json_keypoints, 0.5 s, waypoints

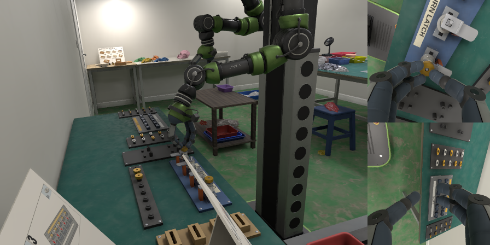R 223 -199 248, 47 7 -88, 87 12 48, 26, tips 0 -22 145, 12 21 147, -12 21 147. L 435 161 74, -1 0 -100, 95 30 -1, 6, tips 0 9 142, 12 -16 146, -12 -11 145. Base. Camera 706 1007 450, -30 -90 -31, -94 33 -6
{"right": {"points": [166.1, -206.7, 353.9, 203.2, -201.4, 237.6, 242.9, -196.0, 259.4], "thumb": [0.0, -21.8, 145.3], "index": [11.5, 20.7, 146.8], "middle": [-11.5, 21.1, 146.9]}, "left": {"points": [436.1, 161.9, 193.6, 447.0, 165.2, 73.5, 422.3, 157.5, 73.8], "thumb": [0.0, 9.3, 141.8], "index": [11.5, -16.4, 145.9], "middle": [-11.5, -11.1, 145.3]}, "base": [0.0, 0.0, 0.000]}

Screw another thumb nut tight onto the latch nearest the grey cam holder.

{"right": {"points": [166.9, -206.2, 354.0, 203.8, -201.1, 237.7, 243.5, -195.7, 259.4], "index": [11.5, 20.4, 146.7], "middle": [-11.5, 20.8, 146.9]}, "left": {"points": [436.1, 161.6, 193.6, 444.3, 163.9, 73.5, 425.2, 158.1, 73.7], "thumb": [0.0, -3.5, 135.8], "index": [11.5, -1.0, 139.9], "middle": [-11.5, -0.5, 140.2]}}
